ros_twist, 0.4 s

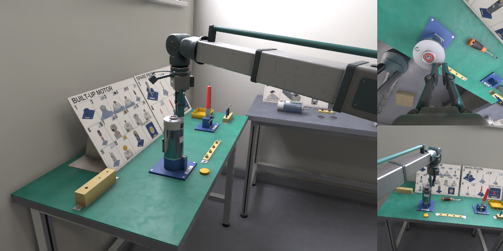R 798 -343 211, -1 0 -100, 62 -78 0, 8. Base. Camera 452 498 500, 33 -88 -35, -93 -35 2

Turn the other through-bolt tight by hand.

twist: {linear: {x: 0.018, y: -0.010, z: -0.002}, angular: {x: 0.00, y: -0.01, z: 2.19}}
gripper: {position: 0.013}
cmd_vel: {linear: {x: 0.000, y: 0.000}, angular: {z: 0.000}}
